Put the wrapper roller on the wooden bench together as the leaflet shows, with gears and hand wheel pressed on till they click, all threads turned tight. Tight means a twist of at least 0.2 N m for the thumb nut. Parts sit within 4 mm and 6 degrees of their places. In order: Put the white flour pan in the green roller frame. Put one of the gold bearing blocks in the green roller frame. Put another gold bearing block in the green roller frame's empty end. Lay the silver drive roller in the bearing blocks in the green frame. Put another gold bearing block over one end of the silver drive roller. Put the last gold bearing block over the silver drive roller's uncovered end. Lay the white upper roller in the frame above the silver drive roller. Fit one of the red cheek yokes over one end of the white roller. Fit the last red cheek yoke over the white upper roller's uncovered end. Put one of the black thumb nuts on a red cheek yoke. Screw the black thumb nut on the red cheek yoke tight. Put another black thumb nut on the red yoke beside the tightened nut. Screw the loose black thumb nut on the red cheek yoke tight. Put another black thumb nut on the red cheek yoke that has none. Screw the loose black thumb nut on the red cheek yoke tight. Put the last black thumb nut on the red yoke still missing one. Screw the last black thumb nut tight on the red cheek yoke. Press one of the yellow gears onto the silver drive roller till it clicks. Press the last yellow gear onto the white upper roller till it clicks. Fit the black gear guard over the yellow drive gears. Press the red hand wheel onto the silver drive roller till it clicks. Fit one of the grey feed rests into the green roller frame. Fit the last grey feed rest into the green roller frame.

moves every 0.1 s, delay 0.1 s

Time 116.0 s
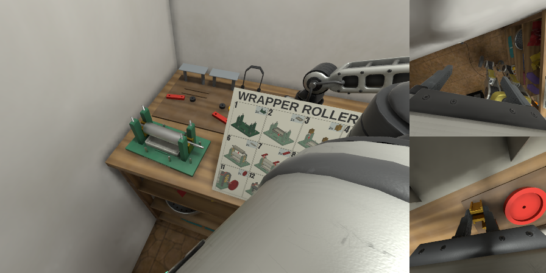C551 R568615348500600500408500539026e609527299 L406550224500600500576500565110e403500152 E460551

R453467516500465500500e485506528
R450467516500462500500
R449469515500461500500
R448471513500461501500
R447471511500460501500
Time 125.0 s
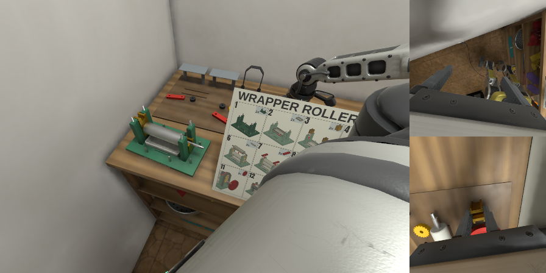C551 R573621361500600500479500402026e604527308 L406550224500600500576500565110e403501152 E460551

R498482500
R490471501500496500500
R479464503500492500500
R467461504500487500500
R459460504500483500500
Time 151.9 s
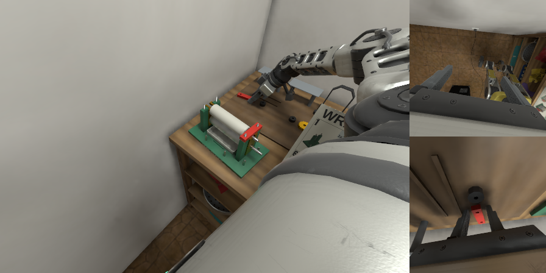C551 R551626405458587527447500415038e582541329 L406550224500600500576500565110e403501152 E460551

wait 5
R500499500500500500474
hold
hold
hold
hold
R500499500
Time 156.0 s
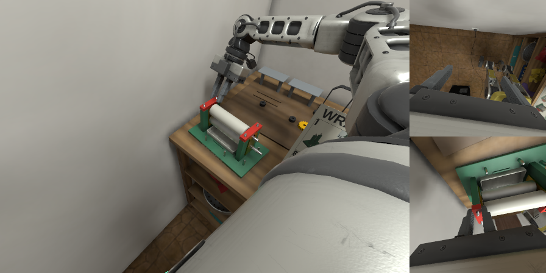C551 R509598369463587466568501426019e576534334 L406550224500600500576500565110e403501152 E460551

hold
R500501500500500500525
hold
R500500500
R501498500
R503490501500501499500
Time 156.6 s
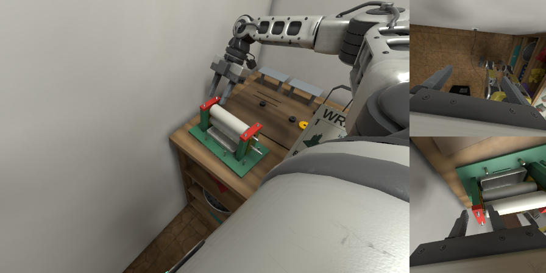C551 R509598369463587466568501426044e576534334 L406550224500600500576500564110e403501152 E460551

R507484504500502498500
R521490511502506493500
R536500519503511488500
R546510523504514486500
R550516526505515486500
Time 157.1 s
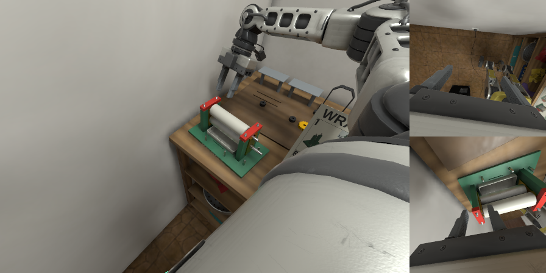C551 R521595375470592473558495419044e580532332 L406550224500600500576500565110e403501152 E460551

R550521525506516486500
R549524525506516486500
R547528524506515487500
R544530523507514489500
R540531520507513490500
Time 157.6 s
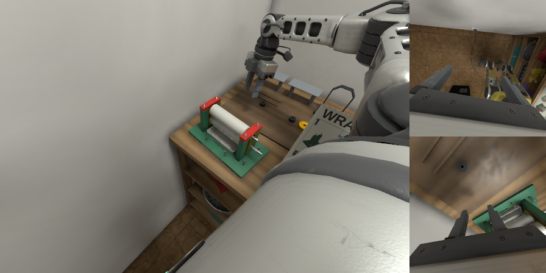C551 R547608389489599489530493405044e581534331 L406550224500600500576500565110e403501152 E460551

R534528517506512492500
R525522513505508494500
R517516509504506496500
R509509505
R503503502501501499500
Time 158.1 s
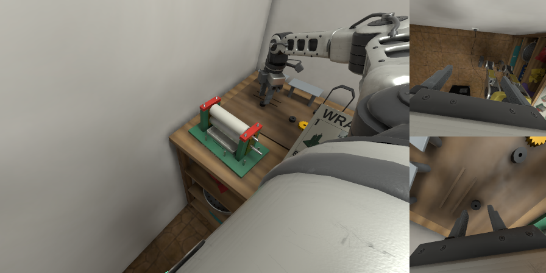C551 R562620396499600499513499401044e579537332 L406550224500600500576500565110e403501152 E460551

hold
hold
R499507500e496501503
R498515500500501500500e492502504
R498517500e492504503
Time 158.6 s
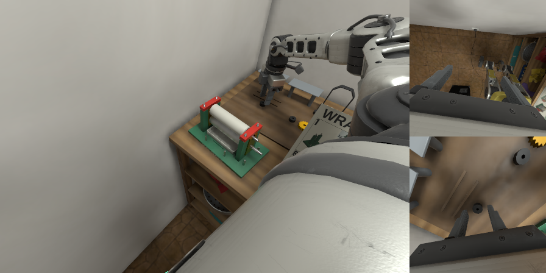C551 R562622396500600500513500401044e577538333 L406550224500600500576500565110e403501152 E460551

R499514500e493506503
R501508500e497505501
R500502500
hold
hold
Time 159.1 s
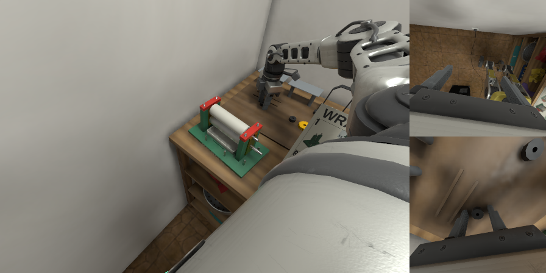C551 R562627396500600500512500401044e576539333 L406550224500600500576500564110e403501152 E460551

R500500500500500500474
hold
hold
hold
hold
R499498499500499500492
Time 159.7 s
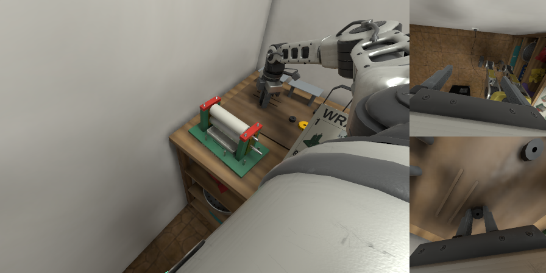C551 R562627396500600500512500401024e576539333 L406550224500600500576500565110e403501152 E460551

R498491498500498500500
R495482497500495500500
R485472492500486500500
R474465487500477500500
R466460482500469500500
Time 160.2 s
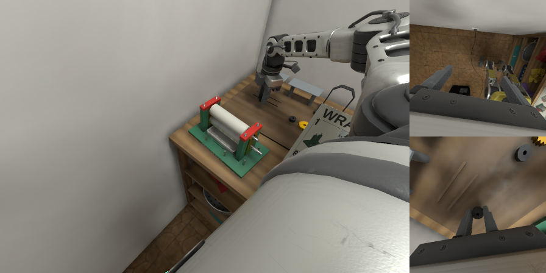C551 R555615393500600500532500405024e581534331 L406550224500600500576500565110e403501152 E460551

R461458479499464500500
R457459477499461500500
R454463476499458500500
R452469475500456500500
R450474474500454500500
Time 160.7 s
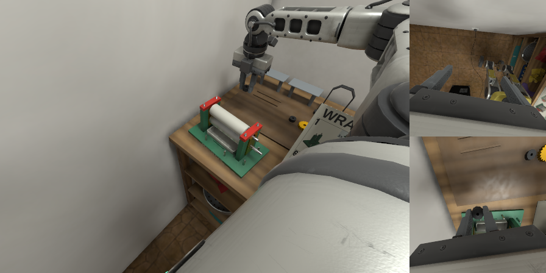C551 R534596382500600500584500446024e584530330 L406550224500600500576500565110e403501152 E460551

R449481473499453500500
R448488473499453500500e477496514
R450497474500455500500e474496514
R455503476500459500500
R465506481499468500500
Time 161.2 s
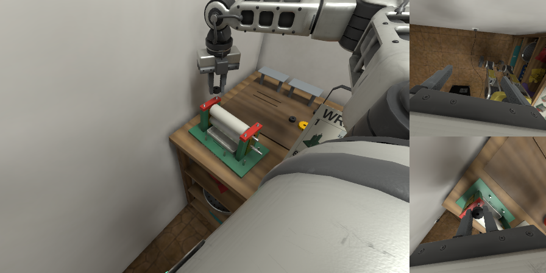C551 R505590366501600501593499536024e571529337 L406550224500600500576500565110e403501152 E460551

R476506487499478501500
R488504494500488501500
hold
hold
R500500500
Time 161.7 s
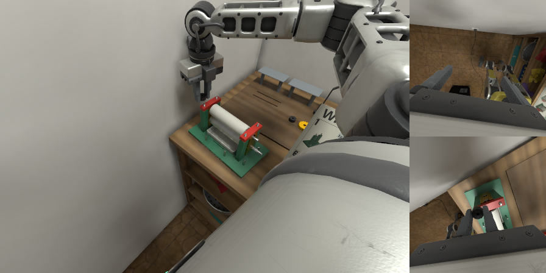C551 R498591363500600500584500555024e566530339 L406550224500600500576500565110e403501152 E460551

R500501499
R503503495
R506504492
R505505495
R502504499499501500500
R500504500499506500500
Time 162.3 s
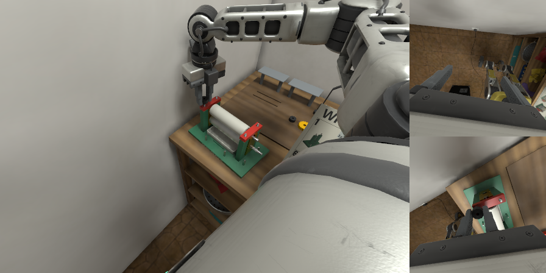C551 R500593361500600500584500554024e568530338 L406550224500600500576500565110e403501152 E460551

R499504500500513500500
R500503500500521500500
R500503500500529500500
R500503500500540500500
R500502500500547500500
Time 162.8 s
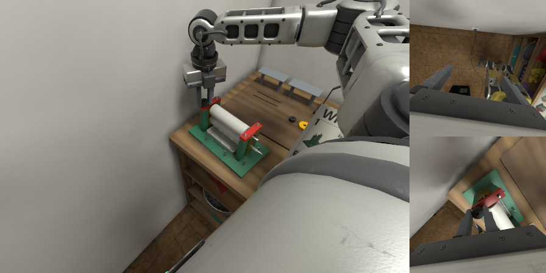C551 R500595360500600499598500519024e568531338 L406550224500600500576500565110e403501152 E460551

R500502500500549500500e501497500
R500502500500549500500
R500502500500549500500
R500502500500549500500
R500502500500549500500
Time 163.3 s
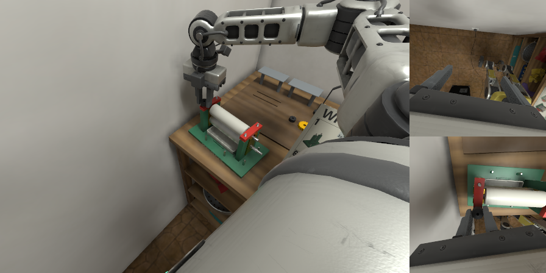C551 R500595360499600500575500434024e568531338 L406550224500600500576500564110e403501152 E460551

R500502500500546500500
R500502500500529500500
hold
hold
R500502500500500500500
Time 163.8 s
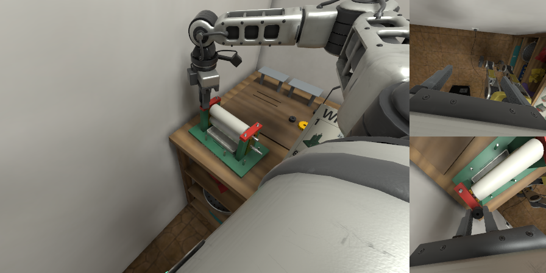C551 R500595361499600500531500405024e568531338 L406550224500600500576500565110e403501152 E460551

hold
R500500500
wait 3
R500500500500500500510
R500500500500500500509
R500500500500498500500
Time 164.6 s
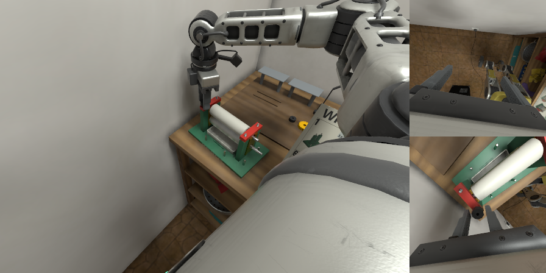C551 R500595360499600500531500405034e568531338 L406550224500600500576500565110e403501152 E460551

R500501500500485500500
R500502500500468500500
R500501500500458500500
R500500500500455500500
R500500500500455500500
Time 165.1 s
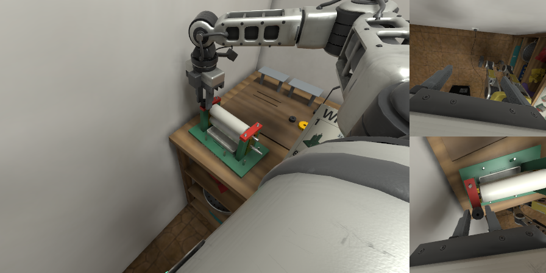C551 R500595360499600500577500437033e568532338 L406550224500600500576500565110e403501152 E460551

R500500500500457500500
R500500500500471500500
R500500500500488500500
hold
hold
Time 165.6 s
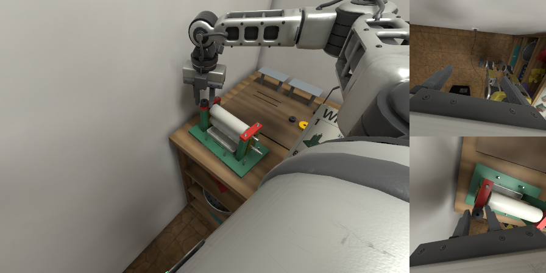C551 R500595360500600500597500475033e568532338 L406550224500600500576500565110e403501152 E460551

R502500499500500500492
R504500500
R506500506
R507500511
R502500510
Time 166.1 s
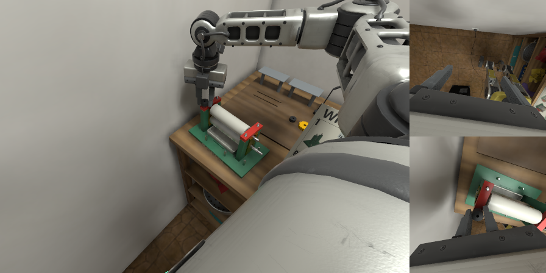C551 R501595363499600500597501476026e569532338 L406550224500600500576500565110e404501152 E460551

R497501504
R492501490e495498502
R491500478e498496501
R496499480
R503499492
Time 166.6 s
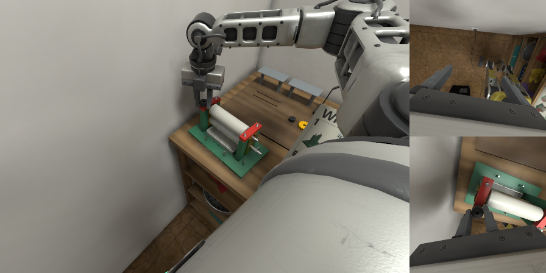C551 R499596358500600500597500475025e568531338 L406550224500600500576500565110e403501152 E460551

R508500510
R509500523
R504500520500501499500
R498501508
R492500490
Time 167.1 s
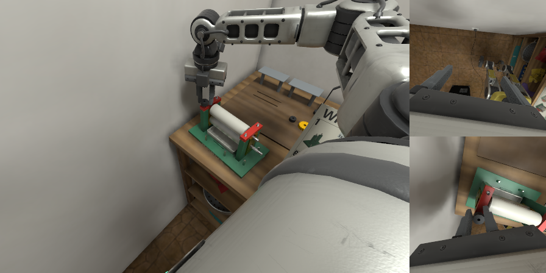C551 R500596364500600499597500475025e567531338 L406550224500600500576500565110e403501152 E460551

R491500477
R496500480
R502500492
R508500510
R509501522
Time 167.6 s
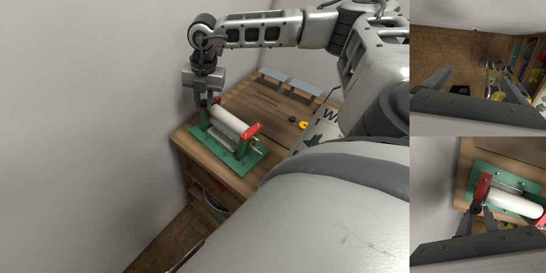C551 R500595359499600500597501476026e569531338 L406550224500600500576500565110e404501152 E460551

R505501520
R497501508
R492500490
R492500477
R496500480
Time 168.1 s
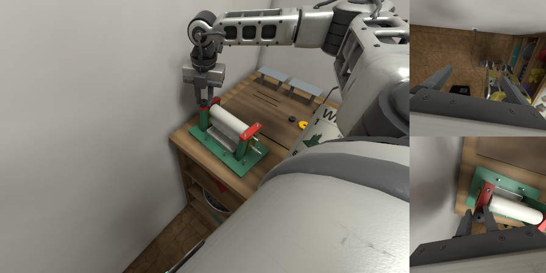C551 R499596359501600500597499475026e567532338 L406550224500600500576500565110e403501152 E460551

R502500492
R507500509
R509500522
R504500520
R498500508
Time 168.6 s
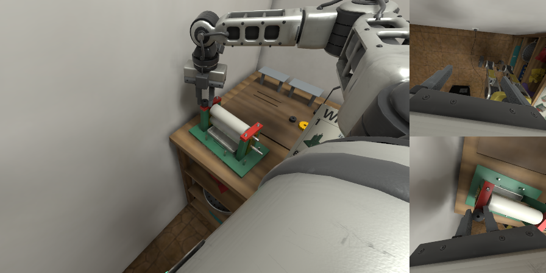C551 R501596363500600500597500475025e568532338 L406550224500600500576500565110e403501152 E460551

R492500490
R491500477
R496500480
R502499492
R508500510
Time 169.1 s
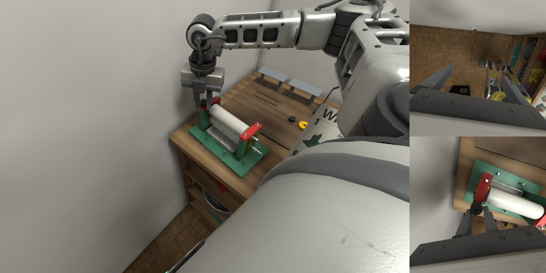C551 R500596357500600500597500475025e569532338 L406550224500600500576500565110e404501152 E460551

R509500523
R505501520
R497501508
R492500490e495498502
R492499478e501495500
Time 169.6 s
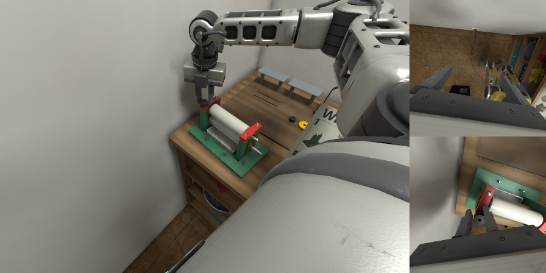C551 R500596363500600500597499475026e567532338 L406550224500600500576500565110e403501152 E460551

R496499480e503497499
R502499491
R508500510
R509500523
R505500520
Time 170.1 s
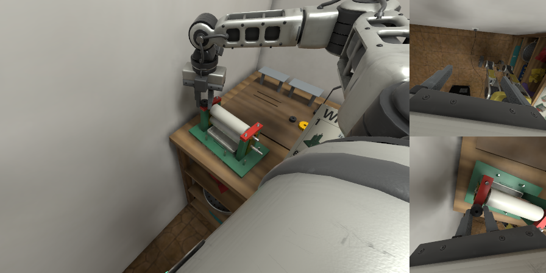C551 R501596362499600500597501475026e569531338 L406550224500600500576500564110e404501152 E460551

R498501508
R492500490
R491500478
R492500481
R495500492
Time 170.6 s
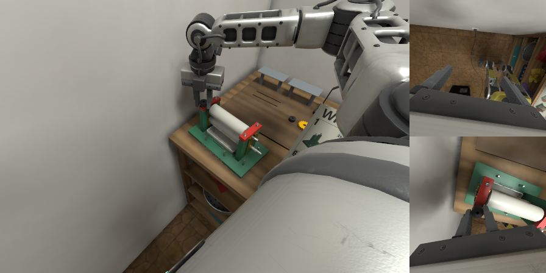C551 R499596358501600500597499475026e567531338 L406550224500600500576500565110e403501152 E460551

hold
hold
R501499499
R506500500
R509500512
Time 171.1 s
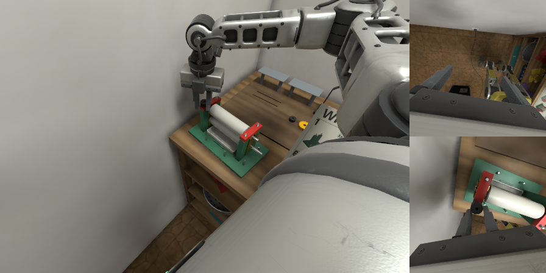C551 R500596357500600500597500475026e569531338 L406550224500600500576500565110e404501152 E460551

R509500523
R504500520
R498501507
R492501489
R491500478
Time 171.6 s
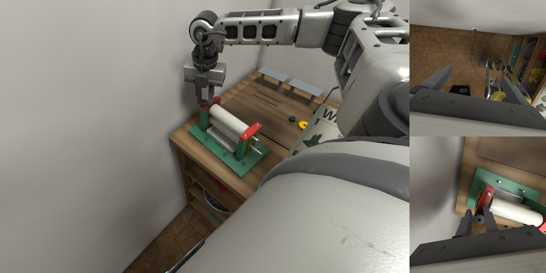C551 R500596362501600500597499475026e567532338 L406550224500600500576500565110e403501152 E460551

R496500481
R503500492
R508500510
R509500522
R504500520
